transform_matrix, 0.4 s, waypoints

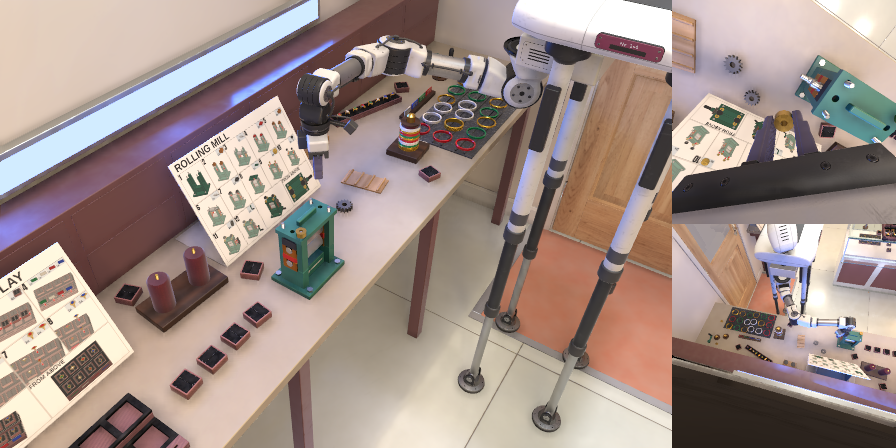R 537 530 234, -1 -1 -100, -67 74 -1, 23. Base. Camera -190 1481 1110, 43 -61 -66, -82 -58 0
matrix: -0.743 -0.669 -0.006 0.537 -0.669 0.743 -0.014 0.530 0.014 -0.006 -1.000 0.234; gripper: 0.023
base: 0.000 0.000 0.000

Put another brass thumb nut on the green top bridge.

matrix: -0.500 -0.866 0.001 0.525 -0.866 0.500 -0.006 0.593 0.004 -0.004 -1.000 0.234; gripper: 0.000
